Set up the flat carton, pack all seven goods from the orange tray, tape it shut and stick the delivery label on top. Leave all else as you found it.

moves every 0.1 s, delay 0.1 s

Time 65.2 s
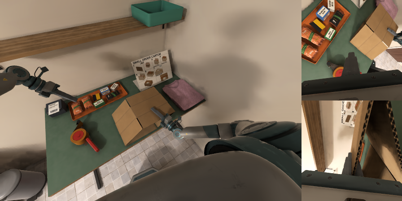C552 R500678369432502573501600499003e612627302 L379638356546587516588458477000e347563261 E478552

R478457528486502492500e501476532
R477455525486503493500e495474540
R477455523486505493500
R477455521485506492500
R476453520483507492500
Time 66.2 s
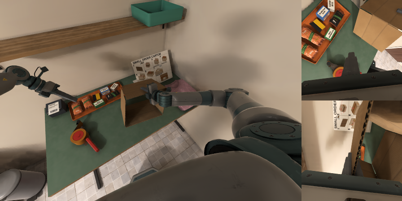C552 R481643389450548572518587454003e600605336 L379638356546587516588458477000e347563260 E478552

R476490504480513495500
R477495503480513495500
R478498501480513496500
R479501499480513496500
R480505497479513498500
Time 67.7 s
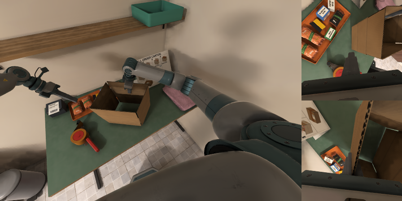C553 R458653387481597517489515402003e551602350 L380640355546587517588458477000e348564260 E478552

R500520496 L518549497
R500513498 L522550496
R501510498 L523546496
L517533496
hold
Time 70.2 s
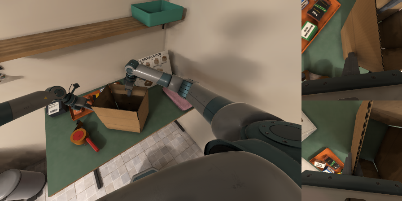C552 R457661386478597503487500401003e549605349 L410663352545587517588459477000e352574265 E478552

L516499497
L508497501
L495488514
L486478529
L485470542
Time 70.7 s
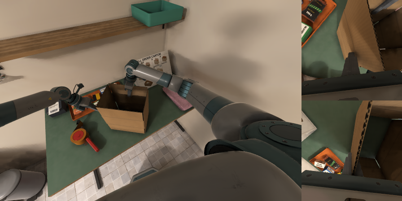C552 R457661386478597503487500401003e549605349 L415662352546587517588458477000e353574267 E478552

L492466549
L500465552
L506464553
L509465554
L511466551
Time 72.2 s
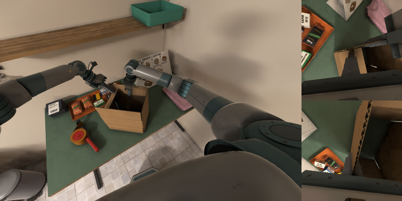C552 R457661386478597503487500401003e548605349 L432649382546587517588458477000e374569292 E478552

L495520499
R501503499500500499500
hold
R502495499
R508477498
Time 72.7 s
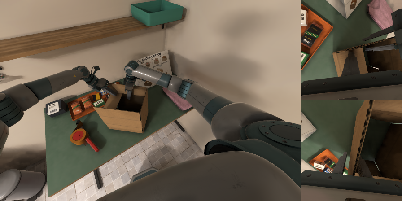C553 R457663385479598503487500401035e548605348 L433655382547587516587457477000e376573292 E478552

R515456497e515481510
R522439496
R525432495
R526429495
R526432495499499500500
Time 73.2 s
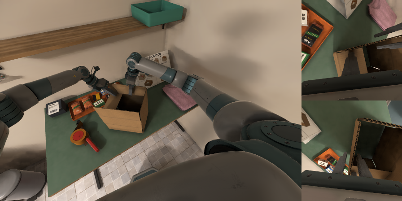C553 R463647384479598503486501401035e554599352 L432656382547587517587458477000e376573292 E478552

R525447495499492499500
R525465494500485498500
R525480493500478497500
R526485492500475497500
R528488489500474497500e523478505
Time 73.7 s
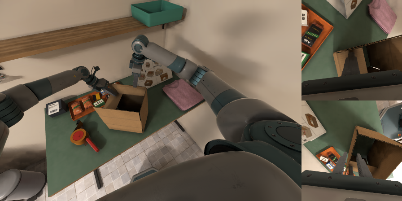C553 R473628383480598501499501400035e562590355 L432656382547587517588458477000e376573292 E478552

R529489488501474497465e526475505
R530491486501475497500
R530493485501475497500
R530496484501475498500
R529499483501474498500
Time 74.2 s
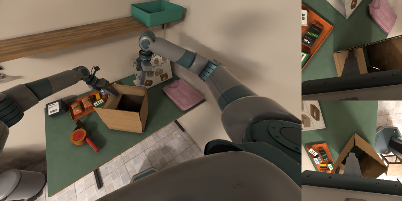C553 R484624378484599496534502406000e572582357 L432656382547587517588458477000e375573292 E478552

R526503482502474498500
R524506481502474497500
R522510481502474497500
R520513481502474497500
R517516482503475497500
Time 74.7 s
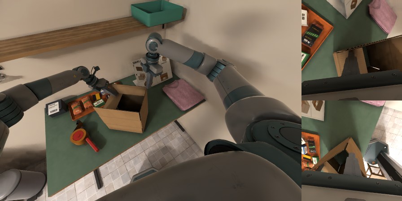C553 R495625372489599494565503424000e581581355 L432656382546587517588458477000e375573292 E478552

R515518483503475497500
R512520484503475497500
R509520486503476497500
R505515490502482498500
hold
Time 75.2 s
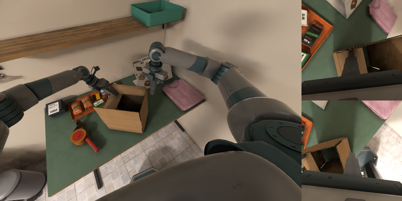C552 R501633366495600495587502451000e586583353 L432656382546587517588458477000e375573292 E478552

hold
hold
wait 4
R498499499
hold
hold
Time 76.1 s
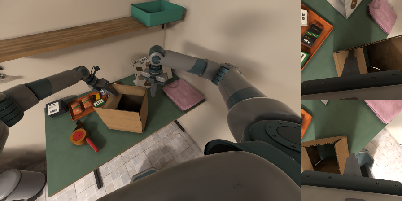C552 R502635365496600496591502459000e586584352 L432656382546587517588458477000e375573292 E478552

hold
R500506497502492499500
R500514495503484498500
R498519495504478497500
R494519497503477497500
R479511500503483498500
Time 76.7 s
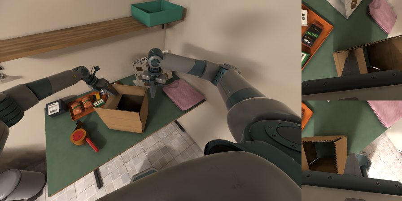C552 R502639364498600498596501471000e585585352 L432656382546587517588458477000e375573292 E478552

R464502503
R455498505
R454500505
R455508505
R456517505
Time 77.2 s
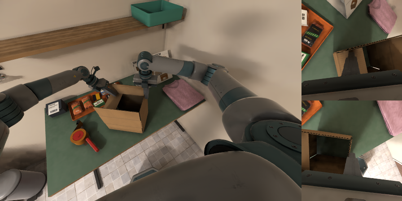C552 R490641365500600500599500486000e572587355 L432656382546587517588458477000e376573292 E478552

R459527505
R463533504500499501510
R467527503500499501508
R468517503501500501538
R469507503
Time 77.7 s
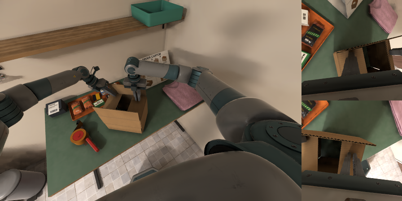C553 R475651367501600499599499486005e557591355 L432656382546587517588458477000e376573292 E478552

R470503503501500501540
R471501503501500501533
R472501503500500501539
R471501503
R473503503500500501527
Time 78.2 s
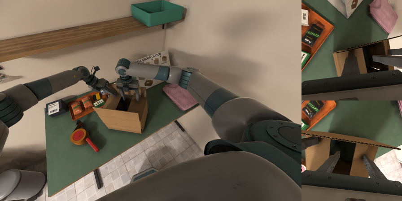C553 R463653369501600500599499486101e546591355 L432656382546587517588458477000e376573292 E478552

R479508502
R489516501
R495522500
R499525500 L501499496
R500527499 L497485485
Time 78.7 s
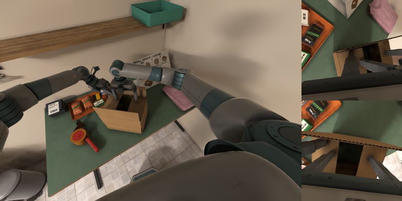C552 R456656370501600500599499486128e538593354 L432656382546587517588458477000e376573292 E478552

R501527499 L492468473500498500500
R501520499 L488454462498493501500
L487449457497487501540
R502507498 L487447456496483501540
L487448455495481501540
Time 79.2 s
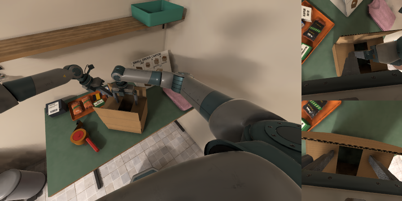C553 R455664370500600500599500486128e538596352 L429645372544588519589459483002e365564284 E478552

L491449453494480501540
L495454449494480502538
L504464444494480502500
L512474439494480502500e485469475
L519483437495480501500e489474479
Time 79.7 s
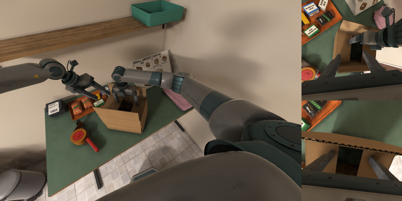C552 R455665370500600500599500486128e538597352 L426626354536590524592461510080e353547270 E478552

L523489436495480502500
L526496437495480502500
L529504440494480502500
L530521453494480502500
L530539468494481501500e515524528
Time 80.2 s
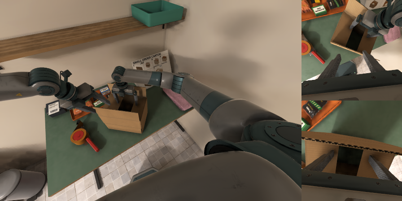C552 R455665370500600500599500486128e538597352 L434622329526593527586465537080e349539264 E478552

Re500501499 L529553483495483501500e522536536
Re499502499 L528556494497486501500e524542536
L525543509501489500500e522538530
L522527523506491498500e518531522
L519517532509493497500e515527516
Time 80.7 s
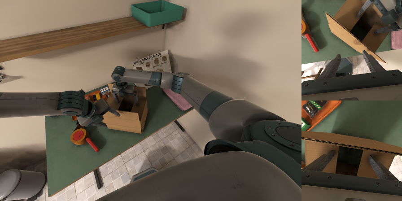C552 R455665370500600500599500486128e538597352 L444639322519595526576469557080e357552276 E478552

L517516535510493497500
L517521533510494497500
L516527530509494497500
L515533524509494496500
L515537517509494496500e512547500
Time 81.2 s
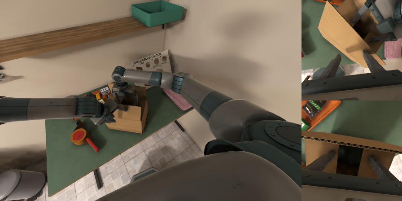C552 R455665371500600500599500486128e538597352 L451648335519589541568458560080e362564281 E478552

L515539508509493496500
L515538501509493496500
L512529497506495497500
hold
hold
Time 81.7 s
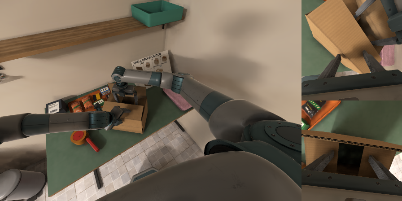C552 R455665370500600500599500486127e538597352 L456661340520581555559446560081e365584278 E478552

hold
hold
hold
R500480501
R499459502500500500460
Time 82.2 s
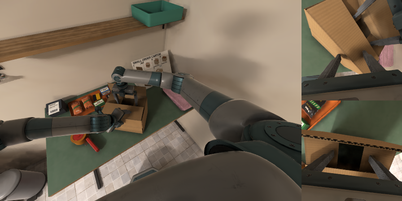C552 R455665370500600500599500486128e538597352 L457662340520580556557444560081e365587277 E478552

R498441503500500500460
R498435503501500500460
R497432503500500500460
R498433506500500500460
R499440518500500500460
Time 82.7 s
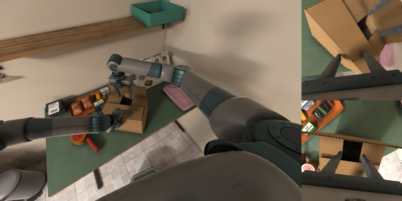C552 R454645371500600500599500486056e537587356 L457662339520581556557444560081e366587277 E478552

R502451533500500500460
R506469548500500500483
R508487554
R507513544
R505532526
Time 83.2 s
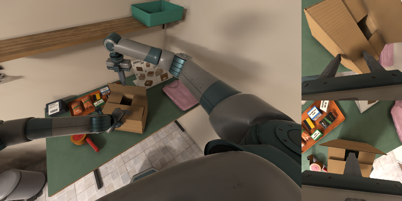C552 R454628384500600499599500486000e534575359 L457662339520581556557444560081e366586277 E478552

R502534501
R499526481e503515497
R497518468
R497516463
R497519462
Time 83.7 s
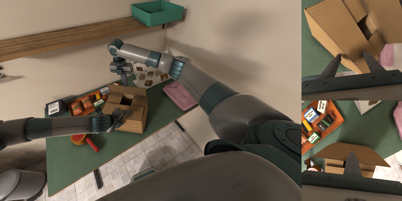C553 R455637387500600500599500486000e534579358 L457662339520581556557444560081e366586277 E478552

R496522462
R496526464
R496529465
R497532468
R497531471
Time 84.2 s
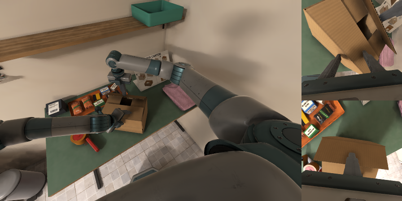C552 R453646373500600501599500486000e536586356 L457662339520581555557445560081e365586277 E478552

R498523478
R499514487
hold
hold
hold
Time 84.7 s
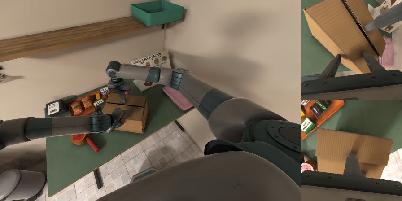C552 R452654366500600501599500486000e536592354 L457662339520581555558445560081e366586277 E478552

hold
R500503490
R499505483
R499509479
R499512481 L499500499499501501500
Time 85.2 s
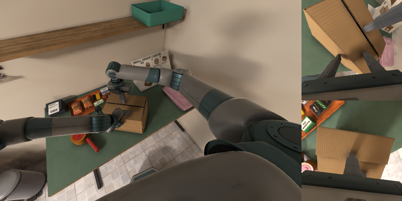C552 R452654365500600500599500486000e536593354 L457662339520581555558445560081e366586277 E478552

R500511487 L486490490495502502500e489477498
L471479480491503503500e479458493
R501504496 L455474472488503504500e468446483
L445478467486503504480e463447472
L439488466486502504500e464454465
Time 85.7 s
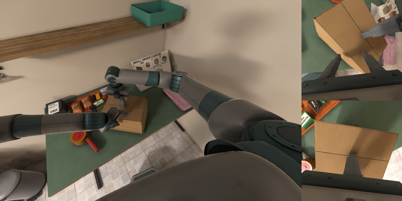C553 R451658360500600500599500486000e535595352 L450658334519585549560451563080e360577275 E478552

L436497468486502504500e467460462
R501502500500499500500 L435506471487501504500e472469462
R500502501 L434513474487501504500e477474465
L434519478488500505500e482480470
L435524481488500505500
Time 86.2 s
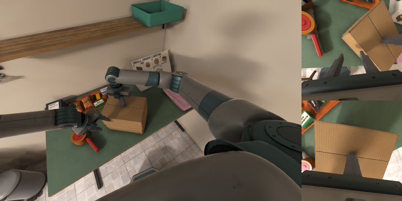C552 R451658360500600500599500487000e535595353 L425657323515593532564466569060e347562260 E478552

R500502501 L437530484488499505500
L439535486488499506500
R500502501500500500500 L442541489487498507500e501506501
L447546491487498507500e506510511
L457553494486498508500e513516524
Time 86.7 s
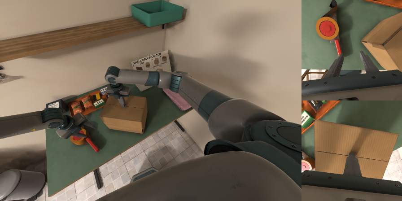C552 R451658360500600500599500487000e535595353 L400670316509598516565482574060e343560252 E478552

L467555495487497508500e518524530
L481542496490498506500
L490524498
hold
hold
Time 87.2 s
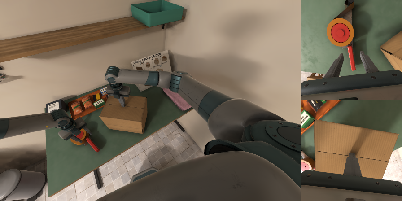C552 R451658360501600500599499487000e535595352 L387688314501600500564500577060e348567260 E478552

hold
hold
L501513499
L500526498
L500538497500499500500
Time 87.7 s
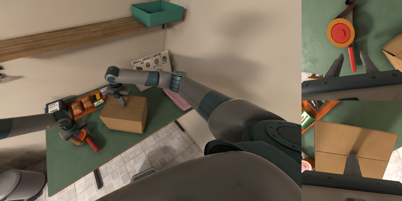C552 R451658360501600500599499487000e535595352 L386691314500600500564500577060e348567261 E478552

L500542497e511527508
L501543497
L501541498
L500529499e509525502
hold
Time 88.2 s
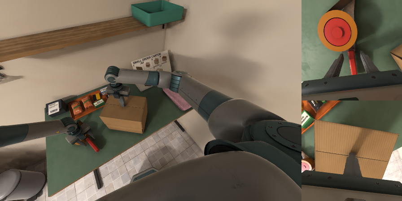C552 R451657360501600500599499487000e535595352 L386707313500600499563500578060e352578263 E478552

hold
L501501499501500501460
L501500499500500500460
L501500499500500500460
L501499500500500500475
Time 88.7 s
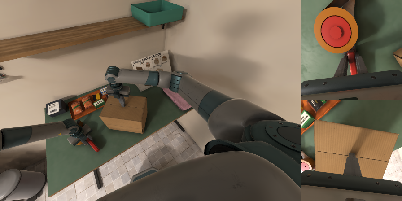C552 R451657360501600500599499487000e535595353 L386710313500600500563500578022e353582263 E478552

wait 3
Re500487505
Re500473511
Re500462515
Re498457515
Re496455514
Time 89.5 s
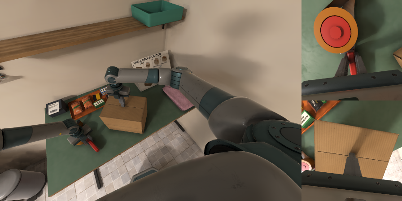C552 R451658360501600500599500487000e535589355 L386710313500600500563500578022e353582263 E478552

Re493454512
Re491453510
R502502500e487455507
Re486454505
Re484455503
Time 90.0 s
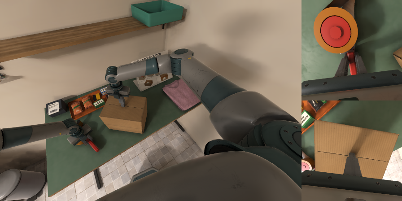C552 R451658360500600500599500487000e533570360 L386710313500600500563500578022e353582263 E478552

Re481456500
Re479457498 Le501502500
Re476458495 Le501502500
Re474458493
R502502500e472462491
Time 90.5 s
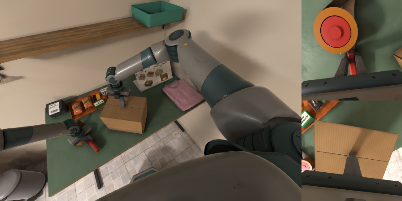C552 R451658360500600500599500487000e526552361 L386711313500600500563500578022e354582263 E478552

Re479472492
R503502501
hold
hold
hold
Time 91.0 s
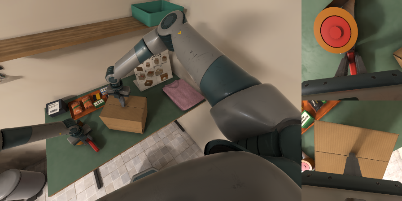C552 R451657360500600500599500487000e520540358 L386710313500600500563500578022e354582263 E478552

L501499499
hold
L501493499
L501479499
L503466500501498497500
L506459500501496490500
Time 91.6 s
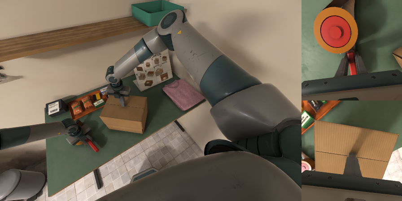C552 R451657360500600500599500487000e520540358 L387709313501600499563500578022e353581262 E478552

L511458499501494483500e482480476
L515460499501492478500e483485473
L520461500501491477500
L523462500501490476500
L527462500501489476500
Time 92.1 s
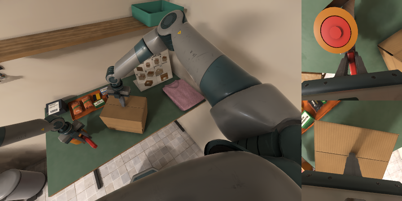C552 R451658360500600500599500487000e520540358 L391694312523597501555486582022e346574252 E478552

L531463499501489476500
L535463498501489477500
L538464497500489477500
L541464497499488477500
L544465497499488477500
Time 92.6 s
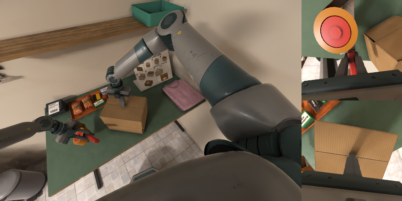C552 R451658360500600500599500487000e520540358 L404679312555583508533470590022e342575241 E478552

L548465497499487477500
L551466497498487477500
L555466496498486477500
L558466496497486477500
L561466496497485478500
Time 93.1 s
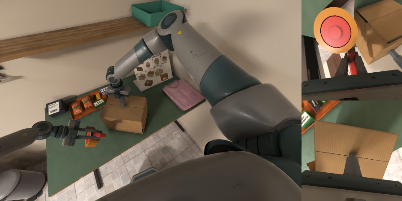C552 R451658360500600500599500487000e520540358 L422667311575564517508466594022e342580232 E478552

L564466496497485478500
L568467497496485479500
L571467497496484479500
L573468498496484480500
L574469498496484482500
